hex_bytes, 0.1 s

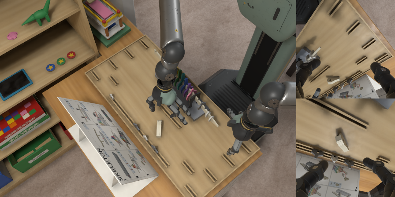R 1 1108 527, -7 97 -22, 92 -2 -39, 64, tips 0 -42 145, 23 102 129, 0 40 146, -23 103 129. L 250 1057 393, -17 98 4, -21 0 -98, 93, tips 0 56 145, 23 -102 129, 0 -54 147, -23 -102 129. Base. Camera 1258, -5 88 47, 100 5 0

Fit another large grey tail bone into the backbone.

77D70D8C28617D39747C78008008008008008008008008008008008008058057FE800800800416800800800800800800800800800800800800800800800
